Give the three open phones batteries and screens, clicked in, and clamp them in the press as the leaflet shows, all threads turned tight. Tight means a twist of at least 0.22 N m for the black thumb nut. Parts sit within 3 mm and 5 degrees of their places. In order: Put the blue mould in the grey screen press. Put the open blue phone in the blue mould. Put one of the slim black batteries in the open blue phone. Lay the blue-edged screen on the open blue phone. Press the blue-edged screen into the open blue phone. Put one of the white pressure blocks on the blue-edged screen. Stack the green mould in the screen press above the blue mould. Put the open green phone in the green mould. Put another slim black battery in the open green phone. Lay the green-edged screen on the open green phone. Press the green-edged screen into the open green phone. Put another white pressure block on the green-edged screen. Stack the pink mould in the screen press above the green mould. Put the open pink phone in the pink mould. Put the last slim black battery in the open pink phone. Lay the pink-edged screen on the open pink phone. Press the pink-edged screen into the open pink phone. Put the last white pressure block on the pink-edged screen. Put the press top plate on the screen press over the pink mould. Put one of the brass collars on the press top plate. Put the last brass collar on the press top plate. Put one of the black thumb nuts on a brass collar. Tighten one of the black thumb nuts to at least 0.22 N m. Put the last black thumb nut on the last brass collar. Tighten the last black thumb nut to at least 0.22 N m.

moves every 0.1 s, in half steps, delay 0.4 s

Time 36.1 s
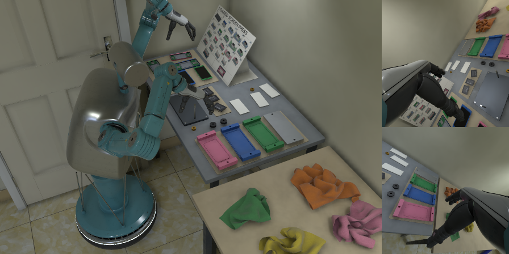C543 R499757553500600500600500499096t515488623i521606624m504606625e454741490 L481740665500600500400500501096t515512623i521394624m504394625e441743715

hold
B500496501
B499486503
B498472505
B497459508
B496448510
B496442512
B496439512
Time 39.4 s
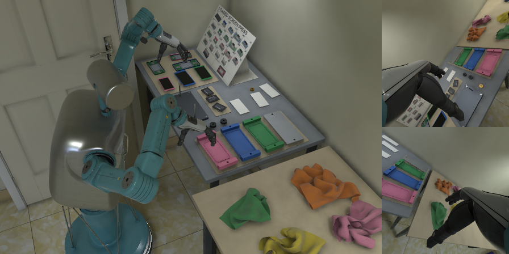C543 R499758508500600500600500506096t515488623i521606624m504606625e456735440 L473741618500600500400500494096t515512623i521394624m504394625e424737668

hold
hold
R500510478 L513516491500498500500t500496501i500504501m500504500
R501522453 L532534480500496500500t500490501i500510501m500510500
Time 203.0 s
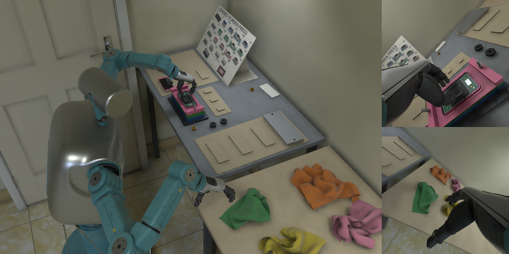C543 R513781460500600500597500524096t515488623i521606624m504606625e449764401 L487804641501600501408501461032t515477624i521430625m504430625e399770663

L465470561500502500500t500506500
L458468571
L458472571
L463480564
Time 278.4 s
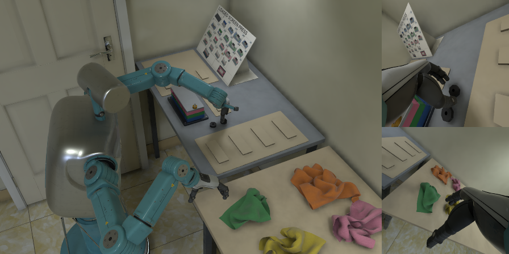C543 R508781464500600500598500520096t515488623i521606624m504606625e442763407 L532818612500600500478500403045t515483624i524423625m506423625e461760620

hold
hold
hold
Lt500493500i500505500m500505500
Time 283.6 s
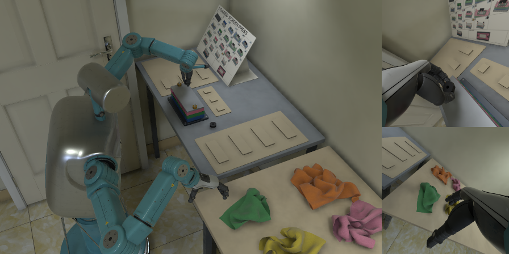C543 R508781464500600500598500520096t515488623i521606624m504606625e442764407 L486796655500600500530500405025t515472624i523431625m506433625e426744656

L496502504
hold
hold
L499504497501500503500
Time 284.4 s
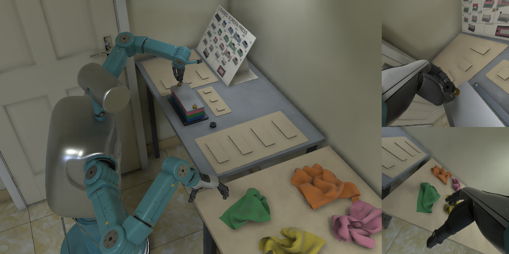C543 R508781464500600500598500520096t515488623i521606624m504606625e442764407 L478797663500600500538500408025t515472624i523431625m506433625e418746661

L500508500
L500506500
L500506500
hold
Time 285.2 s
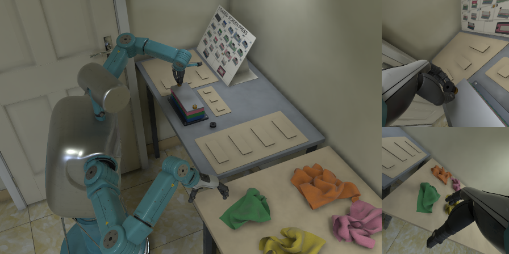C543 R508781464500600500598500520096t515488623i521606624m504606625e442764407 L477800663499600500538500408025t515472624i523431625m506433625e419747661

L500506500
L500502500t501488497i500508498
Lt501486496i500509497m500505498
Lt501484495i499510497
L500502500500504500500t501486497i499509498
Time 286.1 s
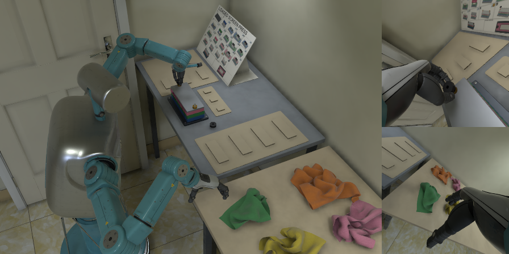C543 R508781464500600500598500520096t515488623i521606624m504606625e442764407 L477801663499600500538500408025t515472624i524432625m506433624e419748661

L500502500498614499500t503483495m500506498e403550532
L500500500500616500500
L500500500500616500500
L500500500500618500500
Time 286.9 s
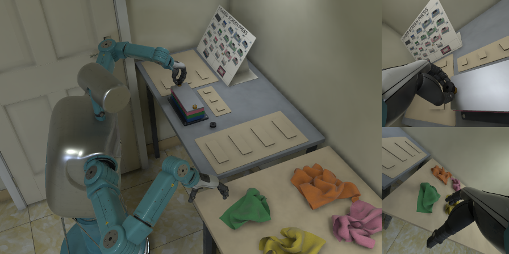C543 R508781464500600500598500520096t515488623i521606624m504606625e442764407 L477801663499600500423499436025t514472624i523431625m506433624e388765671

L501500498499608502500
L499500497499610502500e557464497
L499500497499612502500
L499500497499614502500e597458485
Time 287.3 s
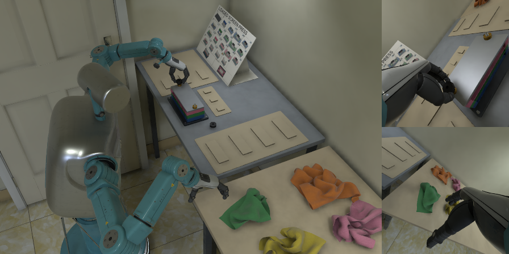C543 R508781464500600500598500520096t515488623i521606624m504606625e442764407 L477801664499600501400499501025t514472624i523431625m506433624e384769671

L499500497499616502500
L497500496499616502500
L497500496501616503500e614480459
L497500496501616503500
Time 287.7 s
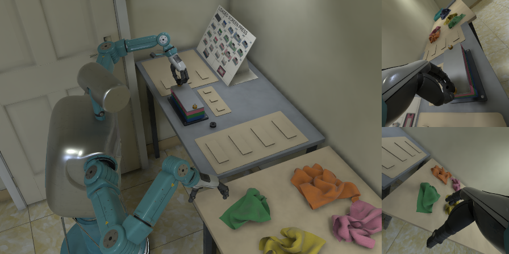C543 R508781464500600500598500520096t515488623i521606624m504606625e442763407 L478801664500600500430499572025t514472624i523432625m506433624e394763670

L496498498501588503500
L496498498501544503500
hold
hold
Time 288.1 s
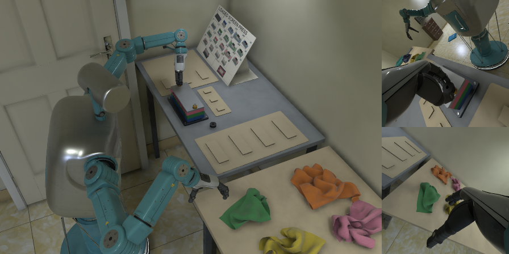C543 R508781464500600500598500520096t515488623i521606624m504606625e442764407 L478801664501600500516500599025t514472624i523432625m506433624e423757662

Lt503483496m499504499
L496498500502498501500t502492498i500504499m500502499
L496498500502494501500t500500499i500499500m501500500
L496498500501488503500t500501500m501499500
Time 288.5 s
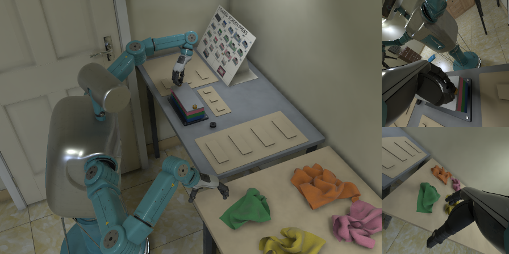C543 R508781464500600500598500520096t515488623i521606624m504606625e442764407 L478801663500600499544501590025t514473624i523432625m506434624e428757659

L497498501503478504500t500501500i500498500m500498500e486496506
L497500501502462501500t501501500i500497500m500497500
L497500501502446501500t501502500i500496500m500496500
L497500501502424501500t501503500i500498500e428502533
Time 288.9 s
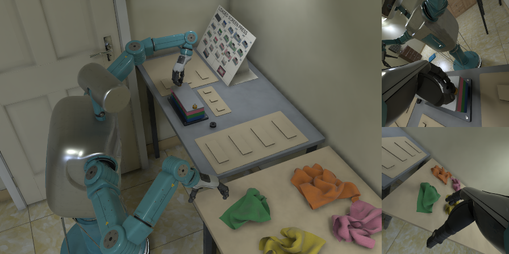C543 R508781464500600500598500520096t515488623i521606624m504606625e442764407 L478801663501600499542500591027t514475624i524432625m507433624e427757660

L499500502500404500500t501503500m500498500
L497500501501392498500m500498500
L497498501501390498500i500499500
L500498500499390497500i500498500m500498500
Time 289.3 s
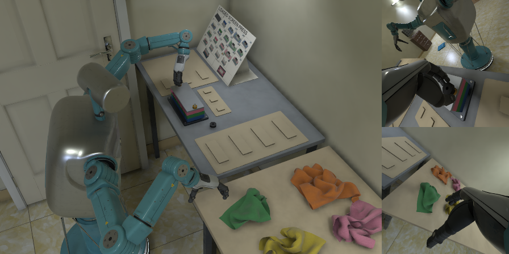C543 R508781464500600500598500520096t515488623i521606624m504606625e442763407 L478801663499600501512499599034t514477624i523428625m507429624e421757663

L501500498499390497500m500499501
L501500498501394498500
L500498500501396498500t500501500
L500498500501396498500
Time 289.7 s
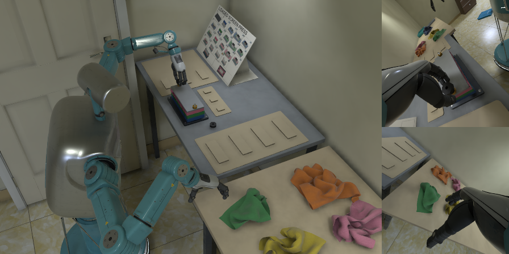C543 R508781464500600500598500520096t515488623i521606624m504606625e442764407 L477801664499600501431499573038t515480624i524427625m507427625e395763670

L500498500501396498500
L500500500501394498500
L503500499501392498500
Re500502500 L503500499501390498500e557456497
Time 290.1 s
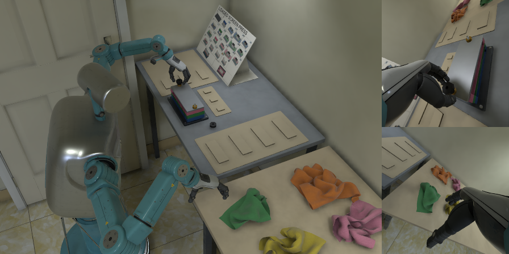C543 R508781464500600500598500520096t515488623i521606624m504606625e442764407 L477801663498600501400498504039t515480624i524426625m507426625e384769671

L502500501501390498500
L501498503502390501500
L500502500499390502500e595442476
L500500500502390501500
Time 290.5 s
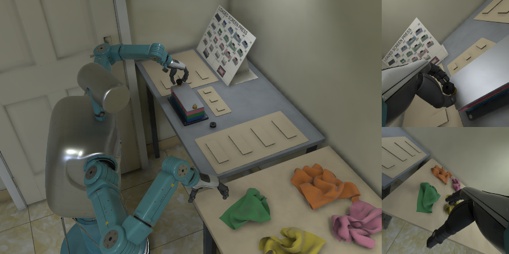C543 R508781464500600500598500520096t515488623i521606624m504606625e442764407 L477801663499600500419499441039t515481624i524426625m507426625e387767671

L499498502502392501500e592458463
L498500499501426503500
L500500500501468503500
hold
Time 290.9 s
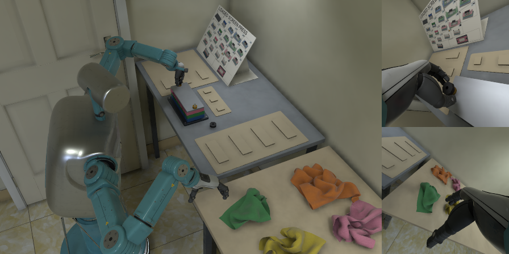C543 R508781464500600500598500520096t515488623i521606624m504606625e442764407 L478801663500600499486499401039t515481624i524426625m507426625e404756668

L500500500500500500500
Lt501499501m500502500
Lt501493501i500506501m500508500
Lt500489501i500511501m500505500
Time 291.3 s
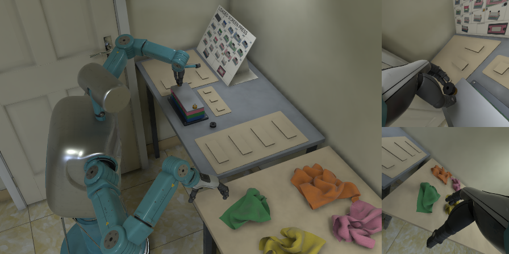C543 R508781464500600500598500520096t515488623i521606624m504606625e443764407 L477801663499600500529501404039t515481624i524426625m507426625e417750663

Lt500494500m500506500
Lt500500499i500503499m500501499
Lt501492497i499504498m500504498
Lt501483496i499507498m499507498
Lt502477494i499510497m499509497
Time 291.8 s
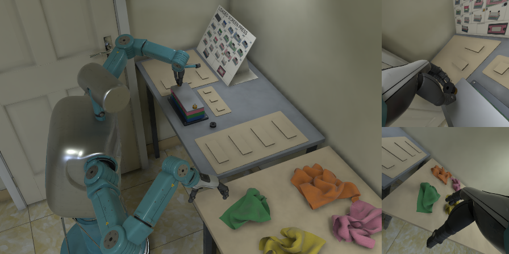C543 R508781464500600500598500520096t515488623i521606624m504606625e443764407 L477801663499600500529501404029t515475625i524431626m507431626e417750663

Li499511497
L500500500500502500500t502480494m500509497
L500500500500508500500
L500500500500520500500
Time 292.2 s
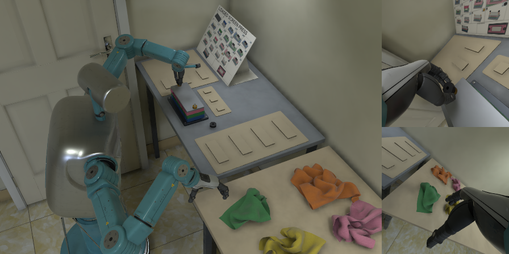C543 R508781464500600500598500520096t515488623i521606624m504606625e443764407 L477801663499600500529501404026t515474624i524433626m507433625e417750663

L500500500500532500500
L500500500498560499500
L500500500498592499500
L500500500498610499500e403538528
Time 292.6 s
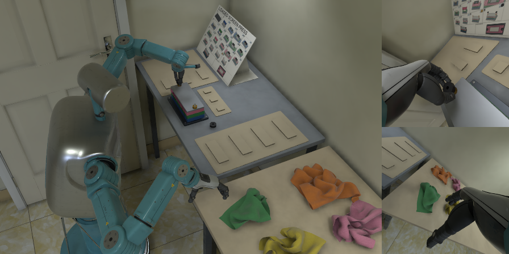C543 R508781464500600500598500520096t515488623i521606624m504606625e443764407 L477801663499600500525501403025t515473624i524433626m506434625e416750663

L500500500500612500500
L500500500499612502500
L500500500499614502500
L498500499498612499500
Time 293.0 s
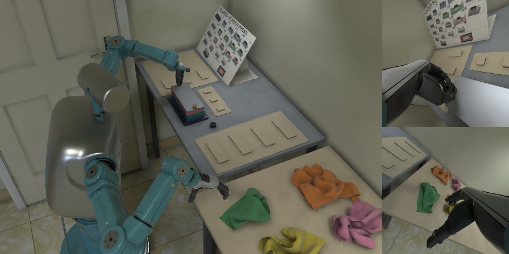C543 R508781464500600500598500520096t515488623i521606624m504606625e443764407 L477801663500600500474500403025t515473624i524433626m506434625e406754667

L499500497498610499500
L499500497500608500500
L498500499499608502500
L498500499499608502500
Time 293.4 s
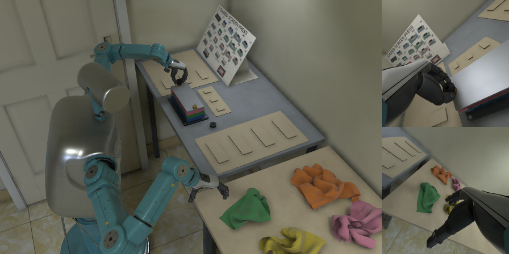C543 R508781464500600500598500520096t515488623i521606624m504606625e442764407 L477801664499600500411499454025t515473624i524433626m506434625e388765671

L498502499499610502500e557466497
L498500499499610502500
Re500500500 L498500499499612502500e594458486
L498502499500614500500
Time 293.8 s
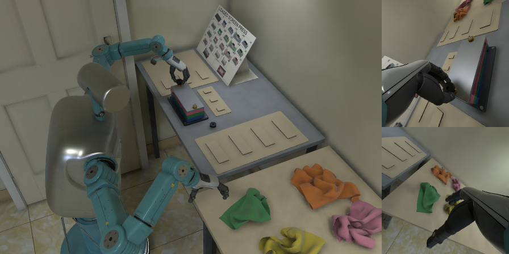C543 R508781464500600500598500520096t515488623i521606624m504606625e442764407 L478801664499600500408499539025t515473624i524433626m506433625e387767671

L498500499500614500500
L498500499501614503500e616482460
L498500499501614503500
L498500499502590501500
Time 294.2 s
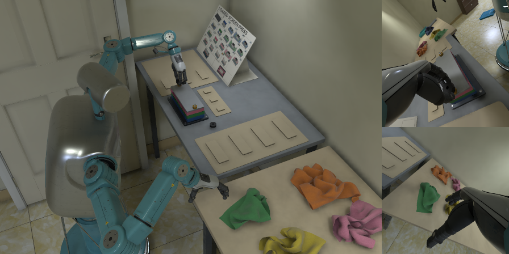C543 R508781464500600500598500520096t515488623i521606624m504606625e442763407 L478801664500600500455500589025t515473624i524433626m506433625e400761670

L498500499502546501500
hold
hold
hold
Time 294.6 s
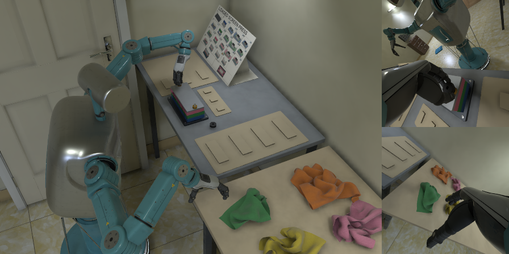C543 R509782463500600500598500520096t515488623i521606624m504606625e443764407 L478801663500600499534501594025t515473624i524433625m506434625e423757662

L497500501500496500500t501490498i499506499m500504499
L497500501500494500500t500499500i500501500m500501500
L497500501502486501500t500501500i500499500m500499500e488494505
L499500502502478501500t500501500i500498500m500498500
L499500502500462500500t501501500i500497500m500498500
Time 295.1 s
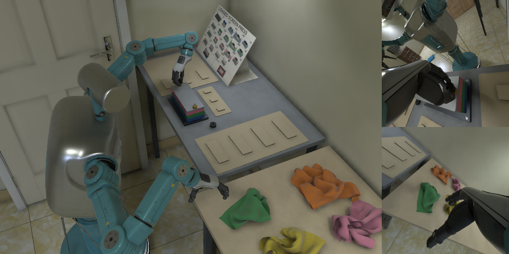C543 R508781464500600500598500520096t515488623i521606624m504606625e443764407 L478801663500600500545500589025t515474624i524433625m506434625e428757659

L499500502501446498500t501502500i500497500m500497500
L500500500503422499500t501506500i500494500m500494500e425502534
L500500500501402498500t501505500
L498500499501392498500t500503500i499497500
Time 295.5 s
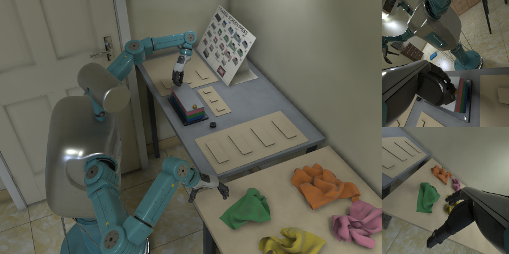C543 R508781463500600500598500520096t515488623i521606624m504606625e443764407 L477801663499600500537500593029t514476625i524432626m506432625e426756660

L500500500499390497500
L500498500499390497500t500499500
L500498500499390497500
L501498498501392498500
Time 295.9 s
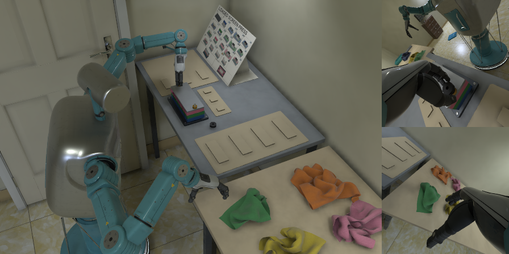C543 R508781464500600500598500520096t515488623i521606624m504606625e442764407 L477801664499600501484499599039t515481625i524426626m506427626e412758667

L501498498501394498500
L500500500499396497500
L500498500499396497500
L500500500501394498500
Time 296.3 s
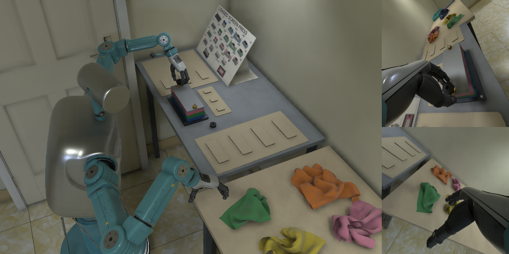C543 R508781464500600500598500520096t515488623i521606624m504606625e442764407 L477802664499600501418498557040t515481625i523425626m506426626e391765671

L503500499501392498500
Re500502500 L502500501501390498500e559456498
L502500501500388500500
L502498501502388501500
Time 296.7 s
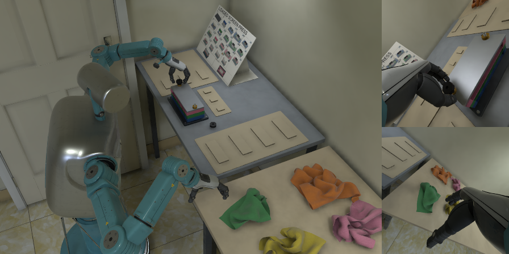C543 R508781464500600500598500520096t515488623i521606624m504606625e442764407 L477801663499600500401499485040t515480625i523425626m506426626e384769671

L500502500502390501500e596440474
Re497498501 L500500500502390501500
L499496502502392501500
L498500499501426503500
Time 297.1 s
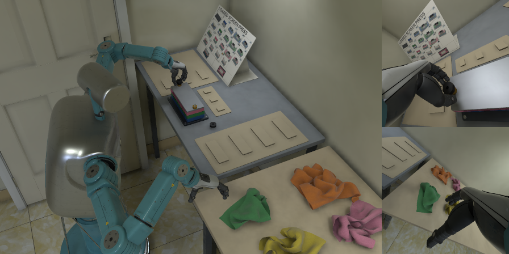C543 R508781464500600500598500520096t515488623i521606624m504606625e443764407 L477801663500600500450500413040t515480625i523425626m506426626e400759669

L500502500499468502500
L500500500500492500500
hold
hold
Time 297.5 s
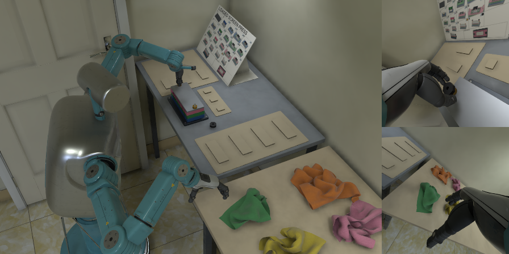C543 R508781464500600500598500520096t515488623i521606624m504606625e442764407 L477801663500600500517500401040t515480625i523425626m506426626e414751664

Lt500497500i500503500m500502500
Lt500494500i500508500m500508500
Li500506500m500511500
Lt500495500i500506500m500506500
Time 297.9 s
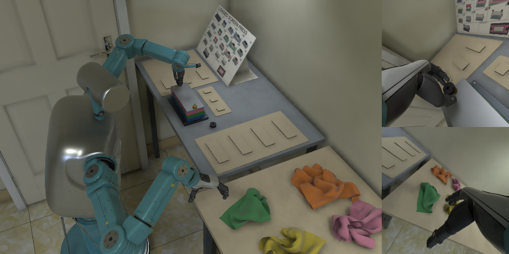C543 R508781464500600500598500520096t515488623i521606624m504606625e442764407 L477801663500600500531500405040t515480625i523425626m506426626e417750663

Lt500498500i500502500m500501500
Lt500493498i500504499m500503498
Lt501487496i499507498m500507497
Lt501486496i499508498m500508497
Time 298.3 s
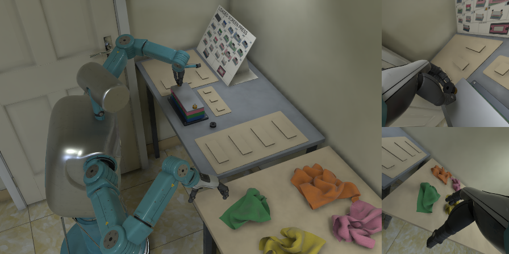C543 R508781464500600500598500520096t515488623i521606624m504606625e442764407 L477801663500600500531501405029t515476625i523431626m506432626e417750663

Lt501486497i499508498
L500500500500504500500
L500500500500508500500
L502500501500518500500
L502500501500532500500
L500500500498562499500
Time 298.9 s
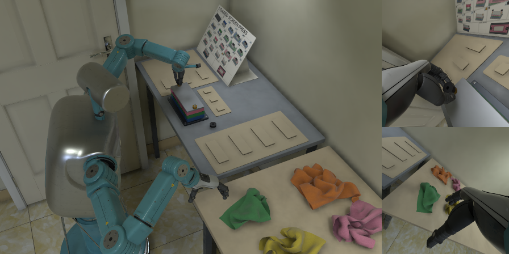C543 R508781464500600500598500520096t515488623i521606624m504606625e442764407 L477801663499600501530501405025t515474624i524433626m506434625e417750663

L500500500497592501500
L500500500500610500500t501485496i499508498
L501500498500614500500t502483495i499509497m500508497
L501500498499614502500t502481495i499510497m500509497
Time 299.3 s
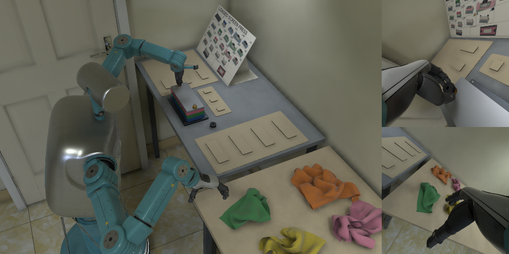C543 R508781464500600500598500520096t515488623i521606624m504606625e442764407 L477801663499600501513501401025t515474624i524433626m506434625e414751664

L501500498499614502500t502481494i499511497m500510496
L499500497498612499500
L499500497498610499500
L499500497498608499500
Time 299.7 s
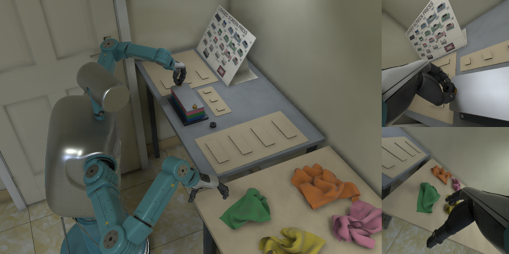C543 R508781464500600500598500520096t515488623i521606624m504606625e442764407 L477801664499600500439500421025t515474624i524433625m506434625e397760670

L499500497499606502500
L499500497499606502500
Re500502500 L498500499499608502500e554468500
L498500499499610502500
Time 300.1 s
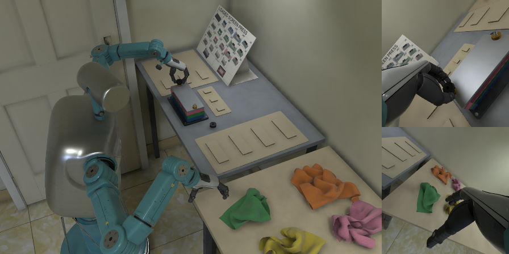C543 R508781464500600500598500520096t515488623i521606624m504606625e442764407 L478802664499600500400499499025t515473624i524433625m507434625e384768671

Re500502500 L498500499499612502500e591458487
L498500499499614502500
L498500499500616500500t504481495i498511497
L498500499500614500500e613484462
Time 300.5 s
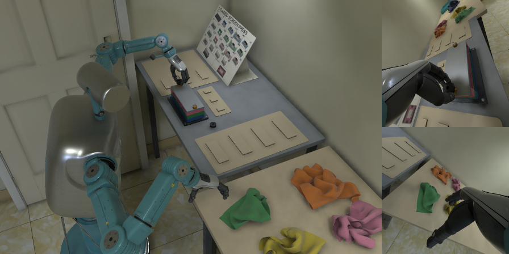C543 R508781464500600500598500520096t515488623i521606624m504606625e442764407 L478801664500600500422499562025t515473624i524433625m507434625e390765671

L498500499502614501500
L498500499501594503500
Re494490499 L497500501501550503500t503486497i499508498m499507498e541500480
Le511494492
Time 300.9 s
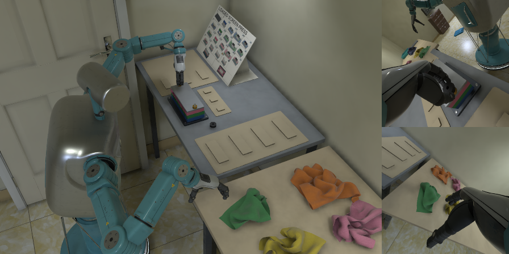C543 R508781464500600500598500520096t515488623i521606624m504606625e443764407 L478802663500600500503500600025t515474624i524433625m507434625e417758665

Lt502484496i499509498
L497500501t503482494i498510497m500508497
L497500501500500500500t503480494i498511497m500509497
hold
